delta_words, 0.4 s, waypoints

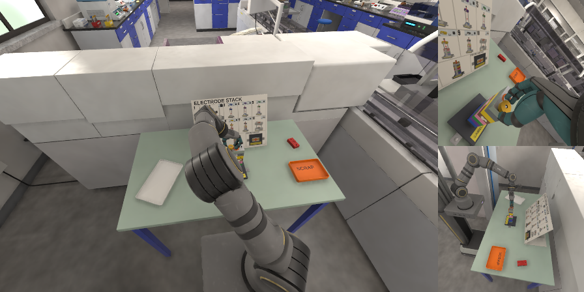R 54 552 497, -1 100 1, 98 0 17, 27, tips 13 20 104, 20 59 106, 5 59 105. Base. Head -8 48. Camera 762, 0 74 67, 100 0 0

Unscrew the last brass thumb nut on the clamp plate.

R left 2 down 2 tipnear 1 cw 58 close 1t500500500i500500500m500500500 B500500500
